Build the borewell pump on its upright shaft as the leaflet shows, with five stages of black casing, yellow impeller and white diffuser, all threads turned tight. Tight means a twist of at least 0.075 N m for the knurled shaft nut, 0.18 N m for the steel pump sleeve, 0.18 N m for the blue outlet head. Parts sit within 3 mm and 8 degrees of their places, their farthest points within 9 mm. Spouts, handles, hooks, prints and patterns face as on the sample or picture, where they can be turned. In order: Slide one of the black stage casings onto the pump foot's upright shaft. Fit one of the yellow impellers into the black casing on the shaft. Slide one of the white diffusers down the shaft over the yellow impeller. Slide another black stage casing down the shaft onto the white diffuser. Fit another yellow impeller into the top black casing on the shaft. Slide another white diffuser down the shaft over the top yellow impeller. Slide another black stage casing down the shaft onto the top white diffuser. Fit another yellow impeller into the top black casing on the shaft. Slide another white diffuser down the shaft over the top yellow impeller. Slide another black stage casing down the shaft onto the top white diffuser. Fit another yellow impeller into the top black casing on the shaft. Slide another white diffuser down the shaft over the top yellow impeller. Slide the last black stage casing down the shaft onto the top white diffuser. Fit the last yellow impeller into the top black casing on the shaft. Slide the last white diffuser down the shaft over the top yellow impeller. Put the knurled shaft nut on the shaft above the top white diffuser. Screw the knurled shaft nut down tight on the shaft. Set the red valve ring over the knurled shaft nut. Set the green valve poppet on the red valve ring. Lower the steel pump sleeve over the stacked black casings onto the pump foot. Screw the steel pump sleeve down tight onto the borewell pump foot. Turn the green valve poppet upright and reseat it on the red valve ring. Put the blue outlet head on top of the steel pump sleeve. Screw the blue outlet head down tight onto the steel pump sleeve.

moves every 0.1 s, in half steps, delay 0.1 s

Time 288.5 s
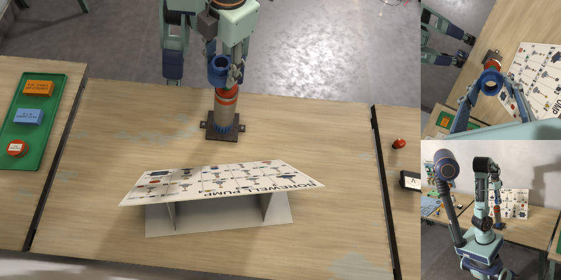C566 R514622350499600500568500427059e495512425

R510524503500490497500
hold
hold
hold
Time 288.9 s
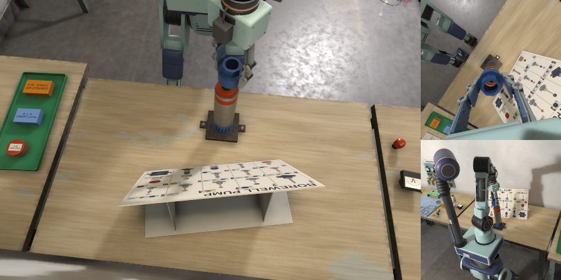C566 R516626351500600500572500431059e495513424

hold
hold
R498500499
R497500500
hold
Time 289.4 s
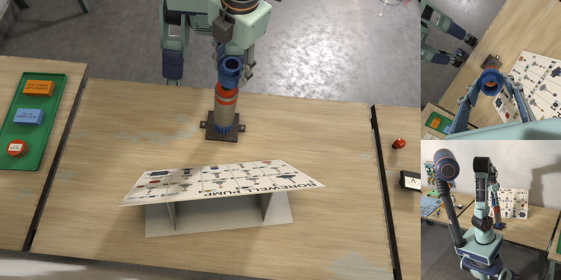C566 R516626351500600500572500431059e494513424

hold
hold
hold
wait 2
R495508493
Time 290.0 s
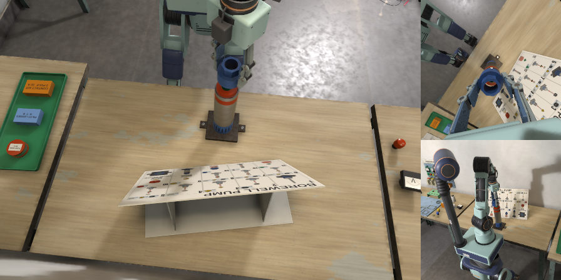C566 R516626351500600500572500431059e495513424

R492518488
R495522491
R498518496
R500512500
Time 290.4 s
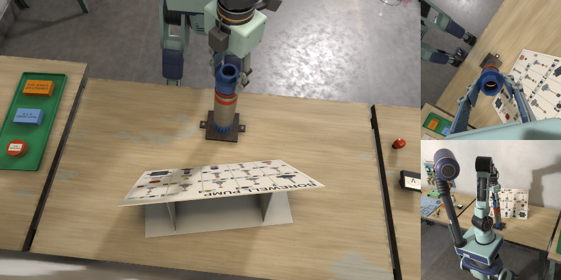C566 R515631349500600500572500431059e493514420

R500508500
R500506500
R500506500
hold
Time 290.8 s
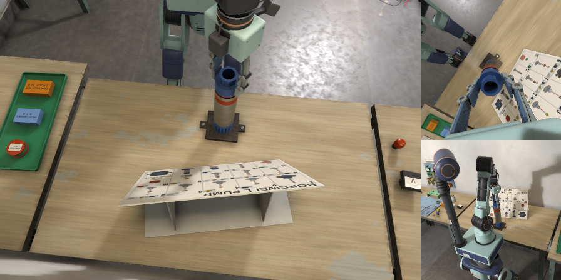C566 R515633349501600500572500431059e492514419

hold
hold
R499502502
R499506502
R501506498499500502500
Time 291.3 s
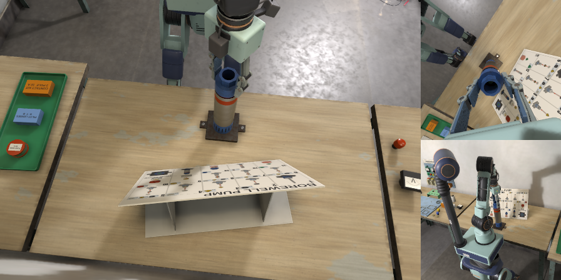C566 R515633349501600501572500431059e492515418

hold
hold
R498502499
hold
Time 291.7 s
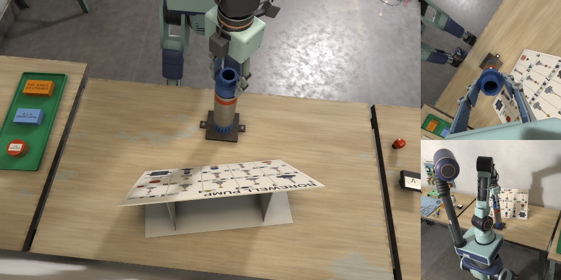C566 R515634349500600500572500431059e492514418

hold
R500498500
R500494500
hold
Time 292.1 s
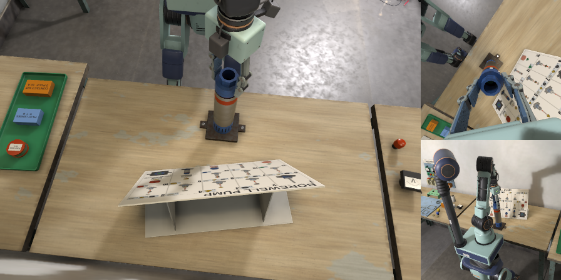C566 R515634349500600500572500431059e493514419

hold
R500496500500546500500
R500498500500592500500
R502500501499608502500
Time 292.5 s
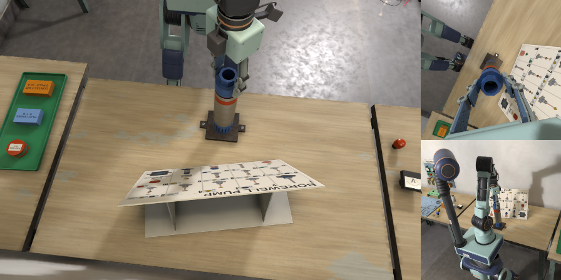C566 R515633349500600500545500411059e494514419

R502500501500608503500
R500500500502608501500
R500500500500612500500
R500500500500612500500
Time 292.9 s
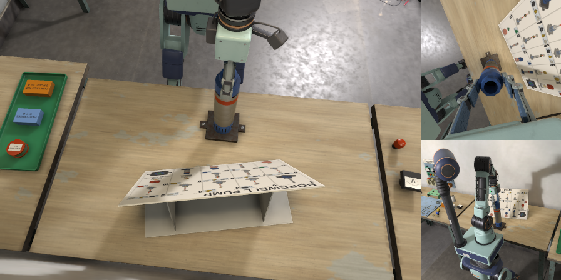C566 R515634349500600500465500406059e496514419

R500500500500610500500
R502500501500612500500
R502500501499610502500
R502500501500612503500
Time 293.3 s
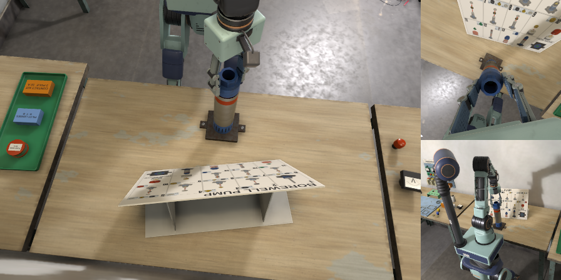C566 R515634349500600500407500462059e498514420

R502500501500612503500
R502500501500608503500
R502498501500610503500
R502498501500610503500
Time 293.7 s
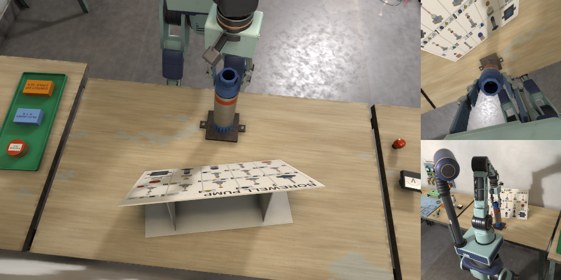C566 R515634349501600500410501543059e500514420

R502498501500612503500
R502498501500610503500
R502498501502608501500
R502498501502608501500
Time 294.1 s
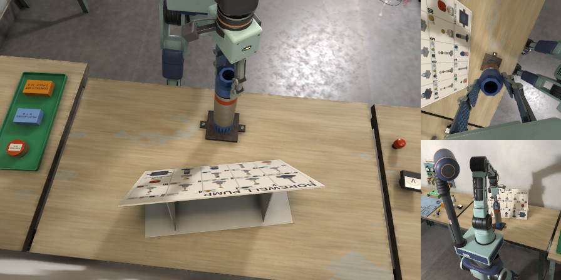C566 R515634349500600499471501596059e501514421

R503498500503610500500
R503498500503612500500
R503498500503610500500
R503498500503610500500
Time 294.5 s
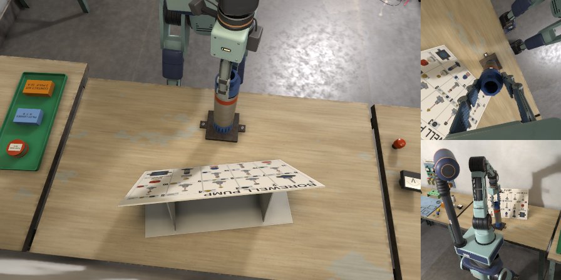C566 R515634349500600499551501586059e503514421

R503498500503602500500
R503498500501564498500
R503498500501524498500
hold
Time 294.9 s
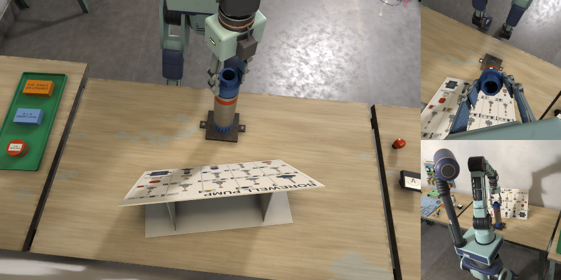C566 R515634349499600500586501551059e504514421

hold
R503500500500500497513
hold
hold
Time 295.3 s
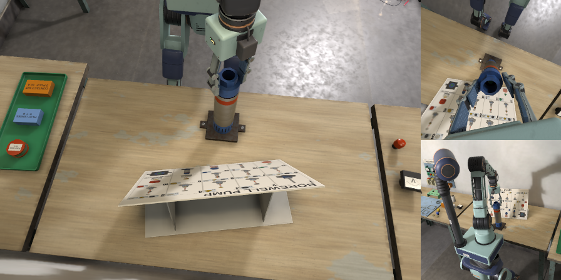C566 R515634349500600500586500551072e504514421

hold
R497500500500492500500
R499500502500454500500
R500500500500412500500
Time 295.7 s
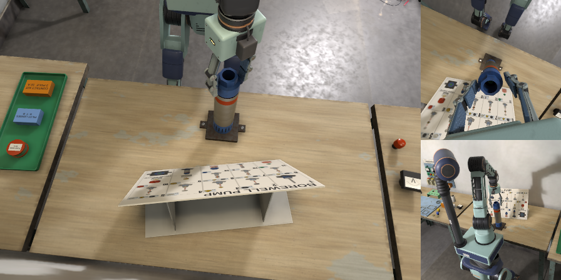C566 R515634349500600500578500563072e504514421

R500500500500394500500
R500502500500390500500
R500500500500390500500
R500500500500388500500
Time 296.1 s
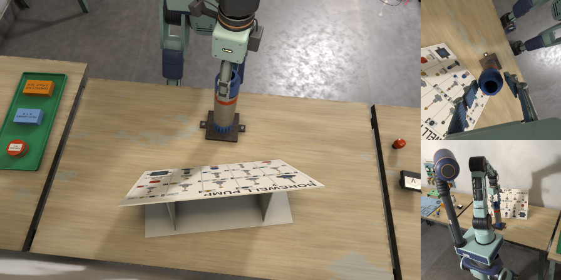C566 R515634349500600500508500600072e502514420

R500500500501388498500
R499500502501392498500
R498500499500392500500
R500500500500390500500
